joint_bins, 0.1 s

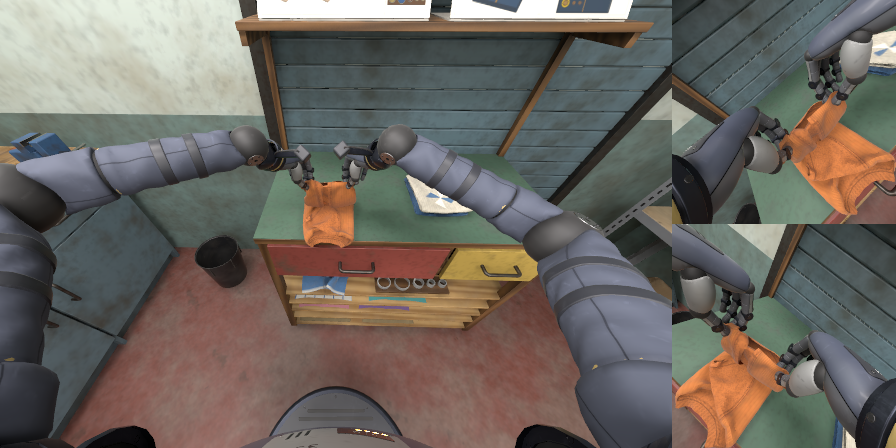R joints 74 28 -68 93 51 -67 49, 642 -36 951, 9 20 -98, 96 26 14, 1, tips 16 41 123, 21 56 125, 4 57 125, -12 52 121, -28 54 109. L joints 96 38 -98 94 67 -46 51, 639 82 946, 8 -18 -98, -93 33 -14, 0, tips 17 -43 121, 22 -59 125, 4 -58 124, -13 -54 122, -28 -56 109. Torso joints 621. Base. Head 0 47. Camera 130 0 1332, 68 0 -73, 0 -100 0

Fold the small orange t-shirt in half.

125 130 127 135 120 129 134 0 128 128 128 128 128 128 128 128 128 128 128 128 128 128 128 126 131 128 135 116 130 136 0 128 128 128 128 128 128 128 128 128 128 128 128 128 128 128 128 128 128 128 128 128
